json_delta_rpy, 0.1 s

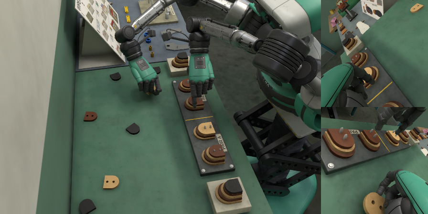R 539 -148 878, 1 0 -100, -40 91 0, 23, tips 17 21 106, 16 73 108, 6 44 66, -10 42 59, -22 40 53. L 420 -16 946, 1 0 -100, -24 -97 0, 47, tips 15 -5 123, 15 -91 127, 6 -43 74, -10 -40 66, -21 -39 60. Camera 711 658 1624, -18 -68 -71, -96 27 -1

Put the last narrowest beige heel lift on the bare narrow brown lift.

{"right": {"position": {"x": -6.9, "y": 1.2, "z": 7.7}, "rotation": {"roll": -0.1, "pitch": 0.0, "yaw": 6.7}, "grip": 0.08, "index": {"index_x": 0.9, "index_y": -1.0, "index_z": -0.2}}, "left": {"position": {"x": 18.0, "y": 11.3, "z": 0.1}, "rotation": {"roll": 0.0, "pitch": 0.1, "yaw": -5.4}, "grip": 0.41, "index": {"index_x": 0.0, "index_y": 3.5, "index_z": -4.6}}}
